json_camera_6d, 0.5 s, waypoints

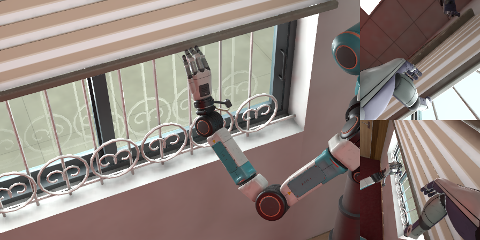R 379 -404 1786, 4 75 66, -93 -22 31, 93, tips 15 -10 122, 21 103 119, 4 105 123, -13 105 119, -28 101 98. L 44 -201 1912, -39 -82 42, -10 49 87, 58, tips 15 -10 122, 22 -84 123, 4 -82 122, -13 -83 119, -27 -79 107. Camera 2674, -4 -75 -66
{"right": {"position": [0.379, -0.404, 1.786], "rotation": [-0.376, 0.627, -0.682, -0.925, -0.219, 0.309], "gripper": 0.093, "thumb": [0.015, -0.010, 0.122], "index": [0.021, 0.103, 0.119], "middle": [0.004, 0.105, 0.123], "ring": [-0.013, 0.105, 0.119], "little": [-0.028, 0.101, 0.098]}, "left": {"position": [0.044, -0.201, 1.912], "rotation": [0.917, -0.295, 0.267, -0.097, 0.485, 0.869], "gripper": 0.058, "thumb": [0.015, -0.010, 0.122], "index": [0.022, -0.084, 0.123], "middle": [0.004, -0.082, 0.122], "ring": [-0.013, -0.083, 0.119], "little": [-0.027, -0.079, 0.107]}}

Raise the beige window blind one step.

{"right": {"position": [0.379, -0.404, 1.785], "rotation": [-0.376, 0.627, -0.682, -0.925, -0.220, 0.308], "gripper": 0.093, "thumb": [0.015, -0.010, 0.122], "index": [0.021, 0.103, 0.119], "middle": [0.004, 0.105, 0.123], "ring": [-0.013, 0.105, 0.119], "little": [-0.028, 0.101, 0.098]}, "left": {"position": [0.068, -0.151, 1.879], "rotation": [0.918, -0.291, 0.269, -0.099, 0.489, 0.867], "gripper": 0.093, "thumb": [0.015, 0.010, 0.122], "index": [0.021, -0.102, 0.120], "middle": [0.004, -0.102, 0.123], "ring": [-0.013, -0.099, 0.119], "little": [-0.028, -0.099, 0.100]}}
